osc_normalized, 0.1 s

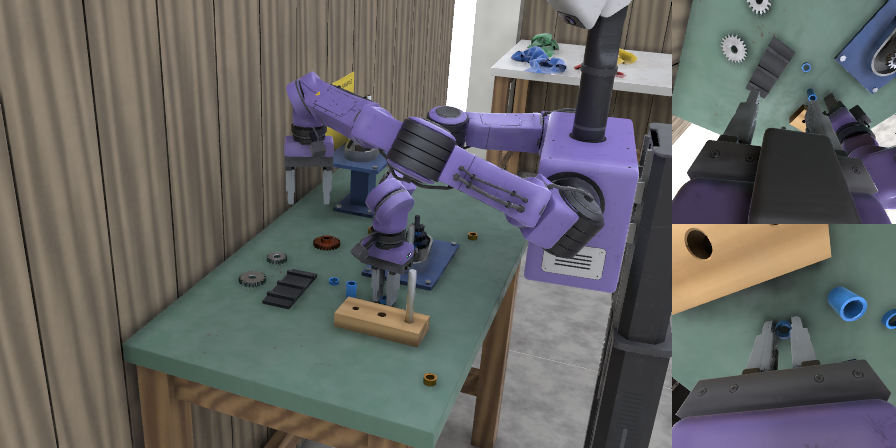R 397 158 14, 0 0 -100, 97 -24 0, 21. L 570 139 202, 0 0 -100, -94 -34 0, 61. Base. Camera 96 1508 807, 26 -87 -42, -95 -30 2

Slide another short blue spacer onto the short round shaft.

[-0.002, 0.002, 0.025, 0.000, 0.000, 0.000, 0.64, 0.015, -0.010, -0.024, -0.009, -0.004, 0.000, -0.29, 0.000, 0.000, 0.000]
